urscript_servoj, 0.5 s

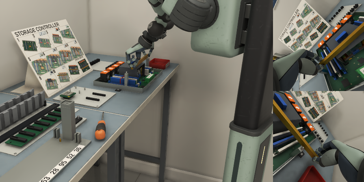R joints 119 1 -16 94 -31 8 -25, 573 -216 77, 0 -1 -100, 90 43 0, 2, tips 12 33 104, 19 48 105, 4 48 105, -8 34 51. L joints 119 -11 48 114 69 10 59, 439 56 95, 0 0 -100, -86 -50 0, 0, tips 13 -37 103, 21 -49 106, 4 -31 98, -8 -36 47. Torso joints 805. Base. Camera -434 1052 481, 61 -71 -36, -75 -66 2
servoj([2.0792, 0.0130, -0.2776, 1.6407, -0.5427, 0.1473, -0.4442]) # right
rq_move(249) # right
set_thumb([0.012, 0.033, 0.104]) # right
set_index([0.019, 0.048, 0.105]) # right
set_middle([0.004, 0.048, 0.105]) # right
set_ring([-0.008, 0.034, 0.051]) # right
servoj([2.0770, -0.1857, 0.8456, 1.9919, 1.1971, 0.1790, 1.0268]) # left
rq_move(255) # left
set_thumb([0.013, -0.037, 0.103]) # left
set_index([0.021, -0.049, 0.106]) # left
set_middle([0.004, -0.031, 0.098]) # left
set_ring([-0.008, -0.036, 0.047]) # left
set_torso([0.805])
set_base([0.000, 0.000, 0.0000])

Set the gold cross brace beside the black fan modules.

servoj([2.0931, 0.0108, -0.2790, 1.6451, -0.5438, 0.1376, -0.4404]) # right
rq_move(255) # right
set_thumb([0.014, 0.049, 0.097]) # right
set_index([0.018, 0.039, 0.102]) # right
set_middle([0.004, 0.039, 0.100]) # right
set_ring([-0.008, 0.035, 0.048]) # right
servoj([2.0782, -0.1850, 0.8456, 1.9932, 1.1958, 0.1817, 1.0247]) # left
rq_move(253) # left
set_thumb([0.010, -0.059, 0.092]) # left
set_index([0.015, -0.027, 0.095]) # left
set_middle([0.004, -0.030, 0.097]) # left
set_ring([-0.008, -0.037, 0.047]) # left
